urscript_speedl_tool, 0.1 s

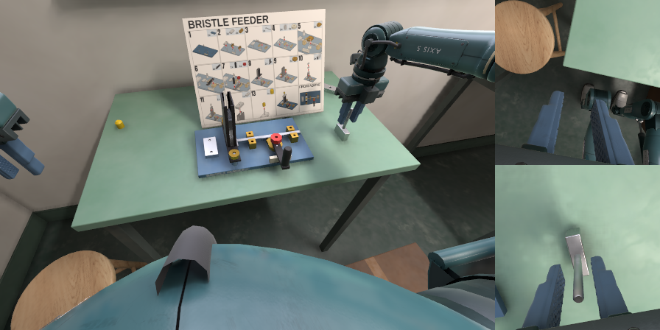R 290 389 504, 0 100 0, 97 0 23, 28. L -371 274 223, 0 100 0, 98 0 21, 29. Base. Head -12 50. Camera 1256, 0 77 64, 100 0 0

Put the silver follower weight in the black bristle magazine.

speedl(in_tool([0.000, 0.000, 0.000, 0.00, 0.00, 0.00]), a=5) # right
rq_move(255) # right
speedl(in_tool([0.000, 0.000, 0.000, 0.00, 0.00, 0.00]), a=5) # left
rq_move(189) # left
set_base([0.000, 0.000, 0.00])
set_head([0.00, 0.00])
